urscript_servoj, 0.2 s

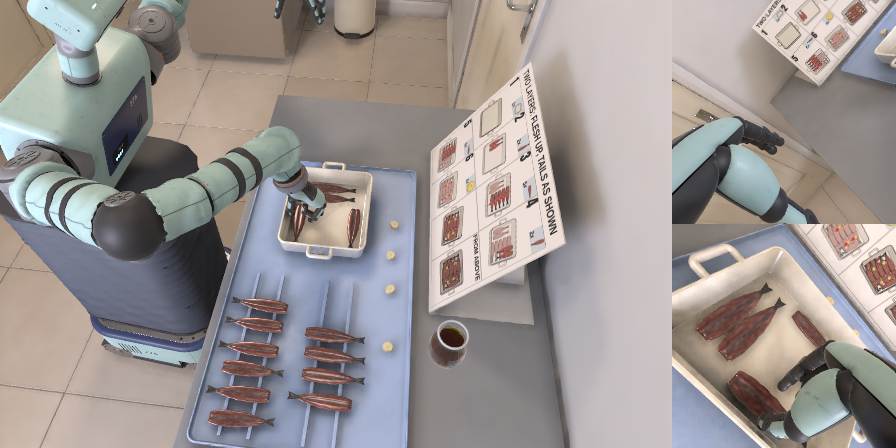R joints 121 54 -98 104 -111 79 -131, 530 -80 30, -34 -3 -94, 94 7 -34, 16, tips 12 20 105, 12 61 105, 5 37 58. L joints 91 112 -38 126 131 -97 75, 434 323 225, 0 0 -100, -100 0 0, 81, tips 13 10 103, 18 -89 104, 3 -90 105. Torso joints 140. Base. Camera 725 -654 827, -12 58 -81, 98 20 0
servoj([2.1106, 0.9424, -1.7165, 1.8167, -1.9369, 1.3709, -2.2795]) # right
rq_move(204) # right
set_thumb([0.012, 0.020, 0.105]) # right
set_index([0.012, 0.061, 0.105]) # right
set_middle([0.005, 0.037, 0.058]) # right
servoj([1.5805, 1.9588, -0.6705, 2.1929, 2.2817, -1.6949, 1.3056]) # left
rq_move(0) # left
set_thumb([0.013, 0.010, 0.103]) # left
set_index([0.018, -0.089, 0.104]) # left
set_middle([0.003, -0.090, 0.105]) # left
set_torso([0.140])
set_base([0.000, 0.000, 0.0000])

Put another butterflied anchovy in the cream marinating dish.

servoj([2.1512, 0.9510, -1.7069, 1.7782, -1.9006, 1.4146, -2.3222]) # right
rq_move(201) # right
set_thumb([0.012, 0.019, 0.105]) # right
set_index([0.012, 0.060, 0.105]) # right
set_middle([0.005, 0.037, 0.060]) # right
servoj([1.5809, 1.9607, -0.6702, 2.1939, 2.2826, -1.6941, 1.3052]) # left
set_base([0.000, 0.000, -0.0002])
